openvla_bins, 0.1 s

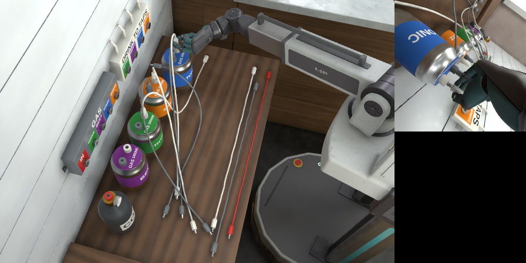R -75 -336 1535, -95 -16 27, -25 91 -33, 12, tips 16 31 122, 23 59 122, 6 57 123, -8 29 64, -17 31 56. Base. Camera 2155, 0 -49 -87

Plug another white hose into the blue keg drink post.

128 129 129 128 128 128 0 128 126 128 128 129 128 128 128 128 128 128 128 128 128 128 128 128 128
